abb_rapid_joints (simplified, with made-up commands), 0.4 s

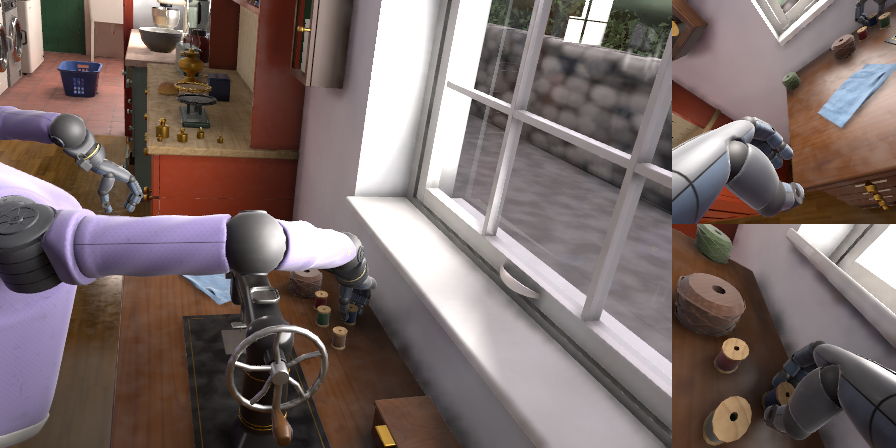R joints -53 119 44 75 101 -31 13, 671 -487 28, 0 1 -100, 100 -1 0, 21, tips 17 19 105, 26 55 106, 7 55 106. L joints 106 32 -82 119 60 -83 67, 543 75 123, -1 0 -100, -94 33 0, 30, tips 17 -17 105, 26 -63 107, 7 -63 107. Torso joints 170. Camera -313 -987 664, 80 46 -38, 53 -84 12
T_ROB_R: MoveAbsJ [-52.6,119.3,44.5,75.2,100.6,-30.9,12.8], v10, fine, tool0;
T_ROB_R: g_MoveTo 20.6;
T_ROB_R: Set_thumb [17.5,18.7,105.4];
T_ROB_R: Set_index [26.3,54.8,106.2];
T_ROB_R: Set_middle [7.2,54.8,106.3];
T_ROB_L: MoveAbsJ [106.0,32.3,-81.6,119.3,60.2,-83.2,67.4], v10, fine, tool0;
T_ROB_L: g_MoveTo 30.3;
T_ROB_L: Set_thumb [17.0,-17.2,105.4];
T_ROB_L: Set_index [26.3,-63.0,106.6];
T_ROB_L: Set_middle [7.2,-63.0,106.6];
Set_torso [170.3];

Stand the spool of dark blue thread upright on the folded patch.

T_ROB_R: MoveAbsJ [-52.1,119.2,44.5,75.3,100.6,-31.4,12.7], v10, fine, tool0;
T_ROB_R: g_MoveTo 5.9;
T_ROB_R: Set_thumb [16.4,26.4,104.5];
T_ROB_R: Set_index [26.3,49.8,105.2];
T_ROB_R: Set_middle [7.2,51.8,106.2];
T_ROB_L: g_MoveTo 30.0;
T_ROB_L: Set_thumb [17.1,-17.0,105.4];
T_ROB_L: Set_index [26.3,-62.5,106.5];
T_ROB_L: Set_middle [7.2,-62.9,106.3];
